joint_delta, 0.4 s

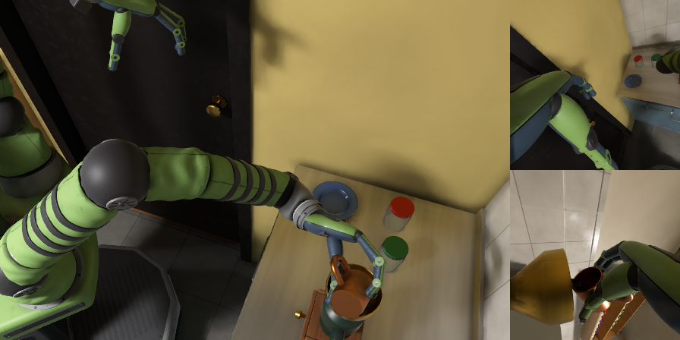R joints -3 34 -14 98 62 -94 -99, 616 -585 332, -36 -91 -21, 70 -41 58, 63, tips 15 1 146, 23 79 144, 6 79 144. L joints -53 13 5 84 -43 80 58, 438 -51 533, 0 0 -100, -100 0 0, 118, tips 15 27 141, 23 -110 144, 6 -110 144. Torso joints 514. Camera 346 -755 1049, 26 55 -80, 91 -43 0

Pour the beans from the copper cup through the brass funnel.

R490524480495475493434485t501526502i498480495m500488496
